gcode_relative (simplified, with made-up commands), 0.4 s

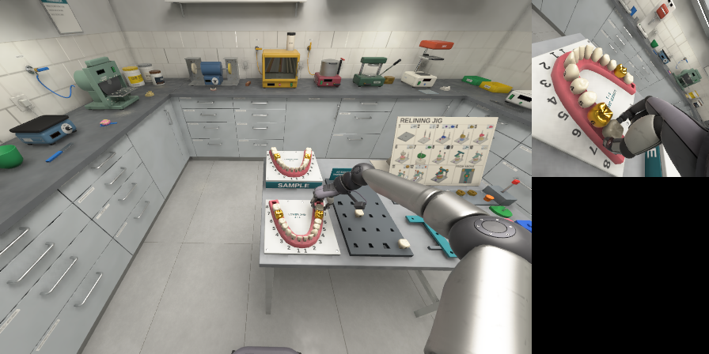R 557 -194 31, 0 0 -100, 23 97 0, 16, tips 12 19 104, 12 57 105, 5 37 53, -9 36 47. Base. Camera 135 -1 566, 74 1 -67, 2 -100 0

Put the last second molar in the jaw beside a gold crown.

G91 G1 X-0.2 Y0.1 Z1.9 A0.0 B0.0 C0.0 S25.7
M100 (thumb) -0.2 -8.4 0.0
M100 (index) -0.1 11.1 0.1
M100 (middle) 0.0 -1.0 2.1
M100 (ring) 0.0 -1.1 2.0
